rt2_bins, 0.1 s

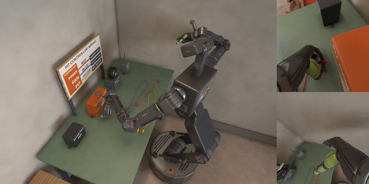R 344 -318 1249, 63 46 -62, 43 -88 -22, 96, tips 15 -12 123, 21 106 124, 4 106 125, -13 107 122, -28 104 102. L 515 407 847, 41 -13 -90, 47 -82 33, 2, tips 18 -34 107, 20 -56 108, 7 -45 62, -10 -43 55, -22 -42 50. Base. Camera -262 901 1963, 46 -54 -70, -76 -65 1

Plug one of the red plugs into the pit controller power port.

0 128 128 128 128 128 128 0 128 128 128 128 128 128 128 128 128 128 128 128 128 128 128 131 129 128 128 129 128 254 128 128 128 128 128 128 128 128 128 128 128 128 128 128 128 128 128 128
